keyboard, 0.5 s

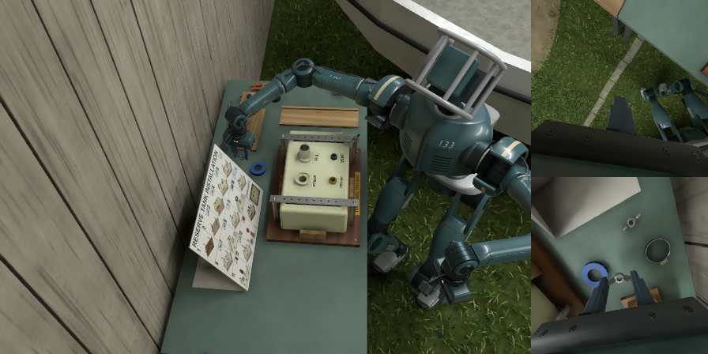R -208 1516 1335, -1 100 0, -94 -1 34, 39. L 372 1302 615, 0 100 0, -21 0 98, 0. Base. Camera 1593, -6 78 63, 100 8 0

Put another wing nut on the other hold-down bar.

R> d61 r75 s48 q14 x10
